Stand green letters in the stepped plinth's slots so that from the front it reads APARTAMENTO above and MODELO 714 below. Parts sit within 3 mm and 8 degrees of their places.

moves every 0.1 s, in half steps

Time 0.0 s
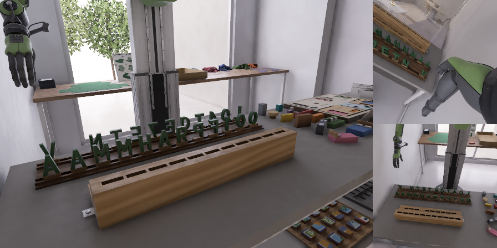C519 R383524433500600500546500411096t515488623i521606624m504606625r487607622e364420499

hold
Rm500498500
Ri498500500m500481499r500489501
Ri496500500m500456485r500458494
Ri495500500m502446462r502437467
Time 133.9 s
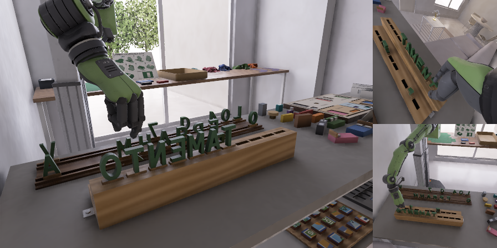C519 R472541362490598515586516452015t515526624i515568625m507544574r490540566e434462427

R515504531499464504500
R514504532499464504500
R514504532498462503500
R514504532499462502500
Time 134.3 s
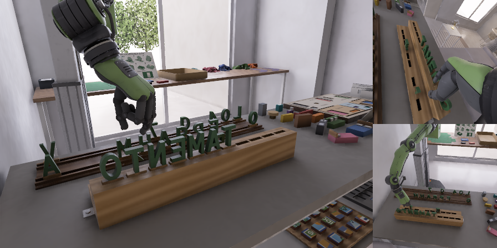C519 R475542367484598511595518475015t515526624i515568625m507544574r490540566e436461427

R514504532499464502500
R514504532497464500500
R512504531498462499500
R512504531500462497500
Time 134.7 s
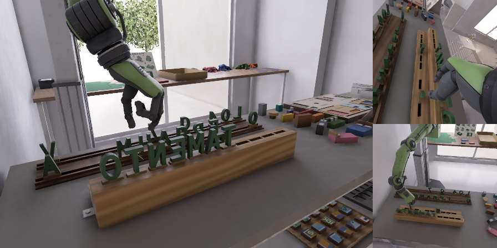C519 R478543375482598504598518506015t515526624i515568625m507544574r490540566e437460428

R512504531500464497500
R514502532500464497500
R511502533500462497500
R511502533498462496500
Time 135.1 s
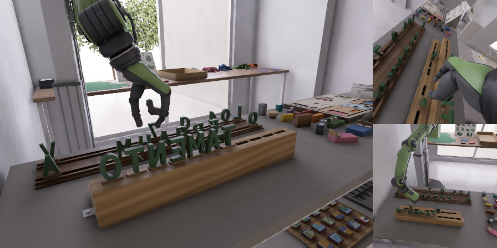C519 R480544380483599499594516530015t515526624i515568625m507544574r490540566e439460428

R511504533499464494500
R511502533499464494500
R512502531499464494500
R510502530500464493500
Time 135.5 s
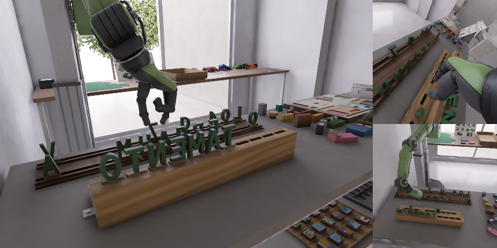C519 R483545388489599494581512557015t515526624i515568625m507544574r490540566e441459428

R509502531501464491500
R509502531500464490500
R509502531500464490500
R509500531501464488500
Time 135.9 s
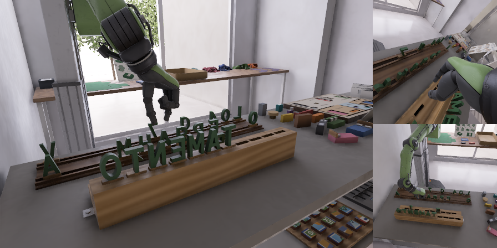C519 R486545394498600492563507578015t515526624i515568625m507544574r490540566e442458428

R509500531501464488500
R508500533501464488500
R509500531501466486500
R509500531501466486500
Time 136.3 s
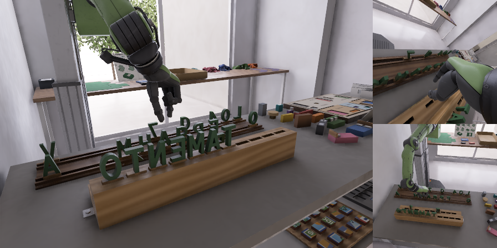C519 R488545400509599494543502590015t515526624i515568625m507544574r490540566e443458429

R508500533502466484500
R506500532502466484500
R506500532502468484500
R508498530502468484500
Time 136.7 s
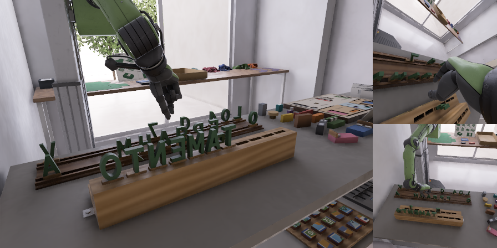C519 R491546408523597500516496599015t515526624i515568625m507544574r490540566e444457429

R509498531501468481500
R509498531503468480500
R506498532503468480500
R506496532503468480500
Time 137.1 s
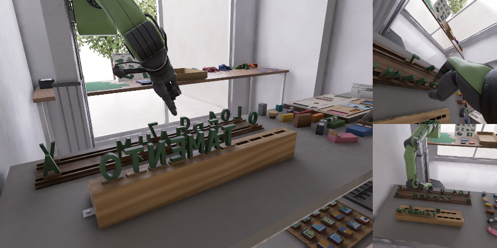C519 R493545415537593509490494599015t515526624i515568625m507544574r490540566e445457429

R506496532503470480500
R506496532503470480500
R506496532504470478500
R506496532502472477500
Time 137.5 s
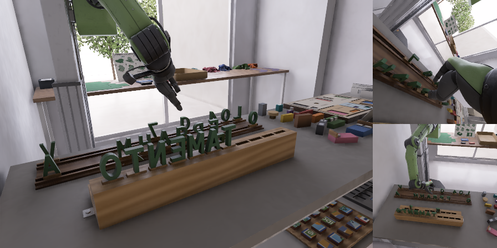C519 R495544423548585521467495594015t515526624i515568625m507544574r490540566e446456429

R506496532503472475500
R506496532503472475500
R503496522503480482500
R502498511
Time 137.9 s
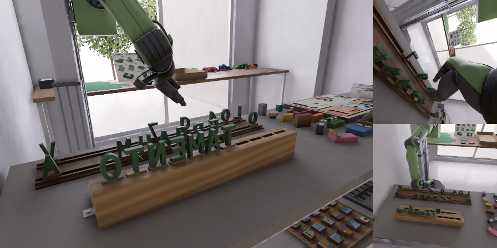C519 R496543428556577532451500587015t515526624i515568625m507544574r490540566e446456429

R500498503500498497500
hold
hold
R500504500
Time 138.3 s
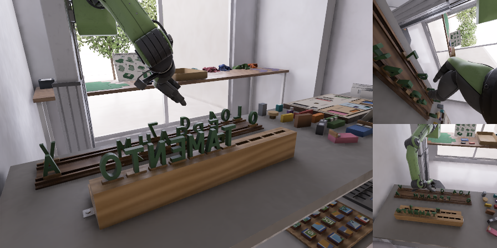C519 R496543428556576532451500587015t515526624i515568625m507544574r490540566e446456429

R500518500e500516500
R499534502e500534500
R500548500e498544499
R501556498e498546499
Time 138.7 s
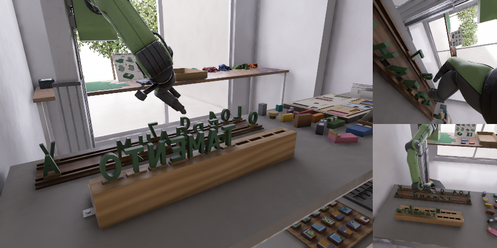C519 R496550429556577531451501587015t515526624i515568625m507544574r490540566e446462429

R501552498502500501500e498544499
R501546498e500544500
R501544498e500544500
R501542498e502542501
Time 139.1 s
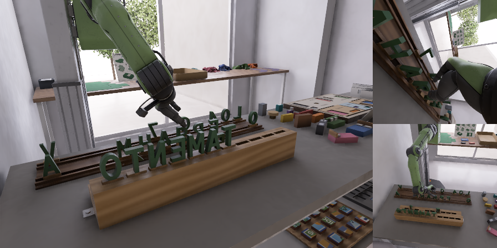C519 R496561429556577531451501587015t515526624i515568625m507544574r490540566e446472429

R501530498e504538501
hold
hold
hold
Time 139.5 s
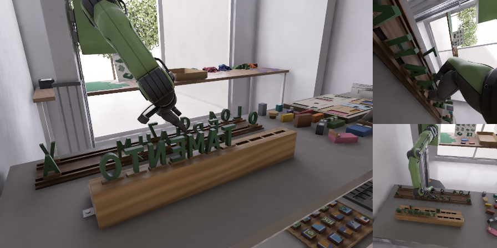C519 R496564428556577532451500587015t515526624i515568625m507544574r490540566e446477429

hold
hold
Rt500505500i500495500
hold
